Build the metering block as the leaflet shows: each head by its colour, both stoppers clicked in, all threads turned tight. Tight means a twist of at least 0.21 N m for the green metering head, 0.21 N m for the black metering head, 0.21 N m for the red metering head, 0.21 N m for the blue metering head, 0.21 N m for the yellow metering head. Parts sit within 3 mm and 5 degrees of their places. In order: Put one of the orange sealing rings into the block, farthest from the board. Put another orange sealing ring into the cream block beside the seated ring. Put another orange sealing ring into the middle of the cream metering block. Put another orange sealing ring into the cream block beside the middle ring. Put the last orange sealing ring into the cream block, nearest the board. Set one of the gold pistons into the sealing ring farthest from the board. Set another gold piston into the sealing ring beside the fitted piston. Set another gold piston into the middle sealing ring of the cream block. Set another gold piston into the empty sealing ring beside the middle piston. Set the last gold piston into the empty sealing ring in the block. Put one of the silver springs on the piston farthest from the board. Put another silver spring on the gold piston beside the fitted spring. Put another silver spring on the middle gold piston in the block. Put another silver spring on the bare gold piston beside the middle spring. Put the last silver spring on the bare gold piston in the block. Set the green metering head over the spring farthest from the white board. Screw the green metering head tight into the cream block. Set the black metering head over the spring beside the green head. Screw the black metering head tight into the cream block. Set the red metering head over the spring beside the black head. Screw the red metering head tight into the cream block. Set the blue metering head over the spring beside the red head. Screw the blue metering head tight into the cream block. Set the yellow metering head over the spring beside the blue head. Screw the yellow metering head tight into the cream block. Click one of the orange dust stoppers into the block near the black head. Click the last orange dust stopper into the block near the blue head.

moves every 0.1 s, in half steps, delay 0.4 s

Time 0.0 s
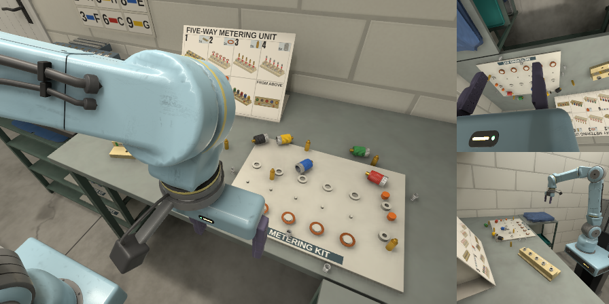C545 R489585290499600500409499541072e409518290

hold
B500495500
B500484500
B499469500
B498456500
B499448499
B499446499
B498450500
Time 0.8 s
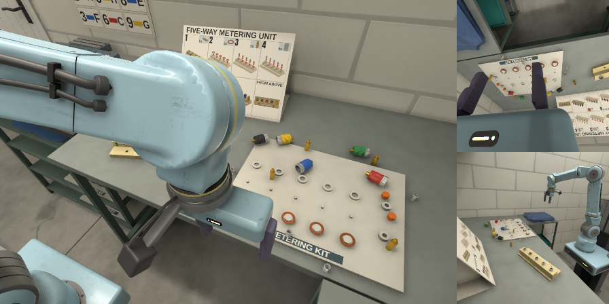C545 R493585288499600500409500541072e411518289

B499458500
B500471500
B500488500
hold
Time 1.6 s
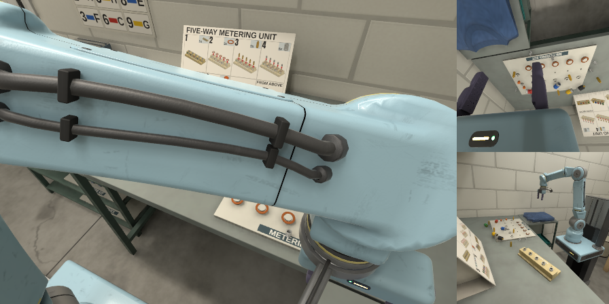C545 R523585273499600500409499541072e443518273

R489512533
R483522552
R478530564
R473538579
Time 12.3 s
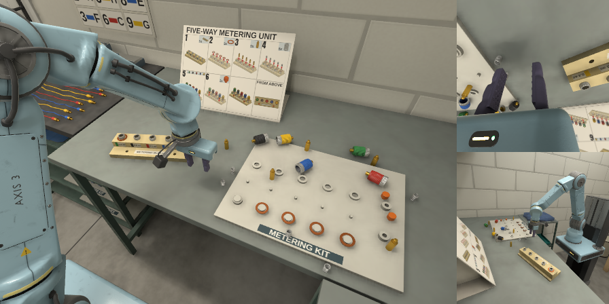C545 R471635365500600500409500541040e432530316

R586508446
R574512453
R553518465
R532528481
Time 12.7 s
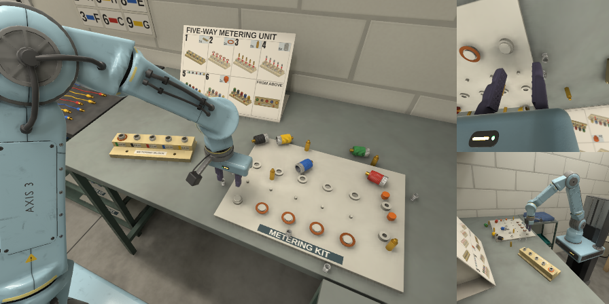C545 R492636352499600500409500541040e443531314

R515528493
R504518498
hold
hold
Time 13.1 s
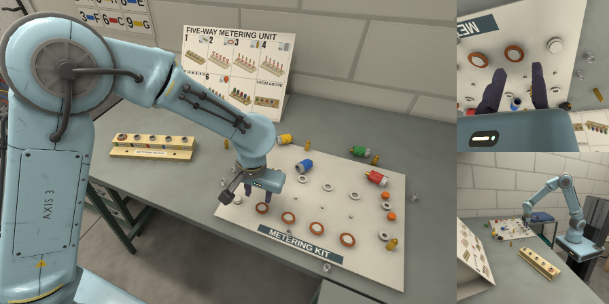C545 R508639341499600500409499541040e454533313

R500500500
hold
hold
R500510500
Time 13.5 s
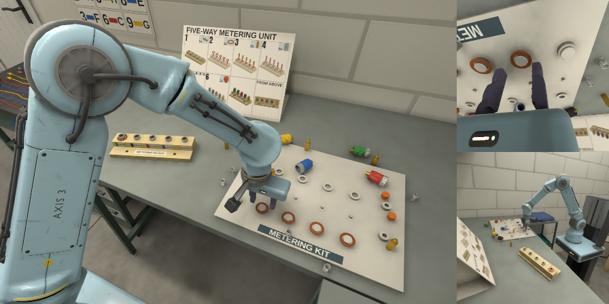C545 R510643340499600500409500541040e457535314

R500518500498500500500
R500522500
R500522500
R502516498
R502508500
R500504500
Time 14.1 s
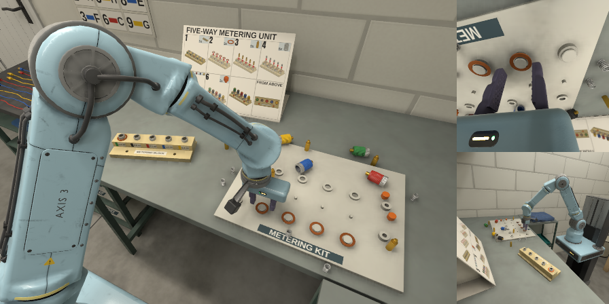C545 R510645340499600499409500541040e458536315

R500502500
hold
hold
R500500500500500500491
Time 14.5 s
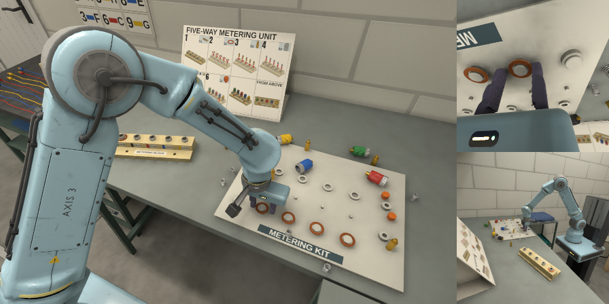C545 R511648340499600499409500541040e459538317

hold
hold
hold
R500490500
R500472500500500500497
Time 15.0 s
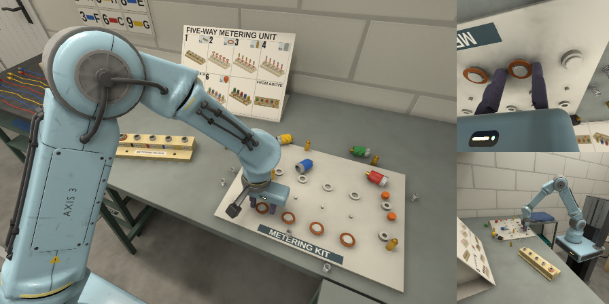C545 R511648340499600499409500541040e459538317

R487458509
R466454523
R443462541
R423476555502500500500e440486505
